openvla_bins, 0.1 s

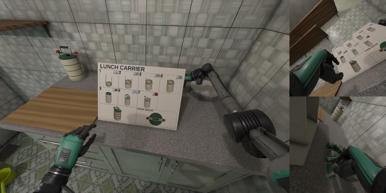R 206 -53 715, -21 66 72, -84 -50 22, 5, tips 15 32 124, 16 61 126, 6 44 74, -10 40 66, -21 39 59. L -209 144 430, 20 -22 96, -9 97 24, 17, tips 15 -24 124, 15 -69 126, 7 -43 74, -10 -40 66, -22 -39 60. Base. Head -8 38. Camera 1389, 1 -76 -66

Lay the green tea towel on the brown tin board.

126 128 129 129 127 130 36 128 124 129 128 132 128 128 128 128 128 128 128 128 128 128 128 128 128 128 128 128 44 128 128 128 128 128 128 128 128 128 128 128 128 128 128 128 128 128 128 128 128
